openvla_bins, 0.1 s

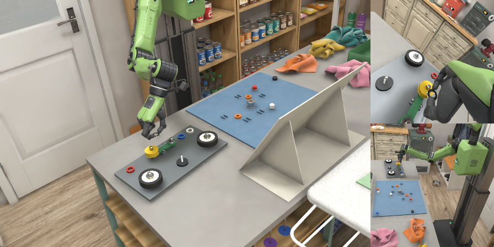R -100 42 1205, 12 83 54, -65 48 -59, 10, tips 18 29 107, 18 63 108, 6 45 64, -10 42 57. Base. Camera 760, -12 -83 -54

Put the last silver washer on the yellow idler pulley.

121 130 127 129 133 130 0 128 128 128 128 128 128 128 128 128 128 128 128 128 128 128
